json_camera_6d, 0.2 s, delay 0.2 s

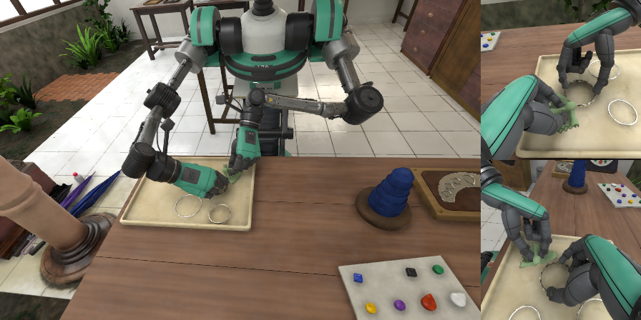R -72 60 634, 24 27 93, 93 19 -30, 30, tips 15 16 125, 15 78 126, 6 43 74, -10 40 66, -21 39 59. L -29 29 674, -42 72 56, -21 -67 71, 0, tips 14 -43 123, 16 -59 124, 7 -45 62, -10 -43 56, -22 -42 51. Base. Camera 515, -9 -71 -70
{"right": {"position": [-0.072, 0.060, 0.634], "rotation": [0.259, -0.944, 0.207, 0.935, 0.191, -0.299], "gripper": 0.030, "thumb": [0.015, 0.016, 0.125], "index": [0.015, 0.078, 0.126], "middle": [0.006, 0.043, 0.074], "ring": [-0.010, 0.040, 0.066], "little": [-0.021, 0.039, 0.059]}, "left": {"position": [-0.029, 0.029, 0.674], "rotation": [-0.885, -0.176, -0.431, -0.211, -0.675, 0.707], "gripper": 0.000, "thumb": [0.014, -0.043, 0.123], "index": [0.016, -0.059, 0.124], "middle": [0.007, -0.045, 0.062], "ring": [-0.010, -0.043, 0.056], "little": [-0.022, -0.042, 0.051]}, "base": [0.000, 0.000, 0.000]}

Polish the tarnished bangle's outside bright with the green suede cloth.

{"right": {"position": [-0.074, 0.059, 0.632], "rotation": [0.557, -0.828, 0.062, 0.721, 0.446, -0.531], "gripper": 0.017, "thumb": [0.015, 0.022, 0.125], "index": [0.015, 0.069, 0.126], "middle": [0.006, 0.043, 0.075], "ring": [-0.011, 0.040, 0.066], "little": [-0.021, 0.039, 0.060]}, "left": {"position": [-0.024, 0.034, 0.668], "rotation": [-0.894, -0.213, -0.394, -0.153, -0.681, 0.716], "gripper": 0.000, "thumb": [0.017, -0.051, 0.120], "index": [0.017, -0.051, 0.122], "middle": [0.007, -0.045, 0.062], "ring": [-0.011, -0.043, 0.056], "little": [-0.022, -0.042, 0.050]}, "base": [0.000, 0.000, 0.000]}
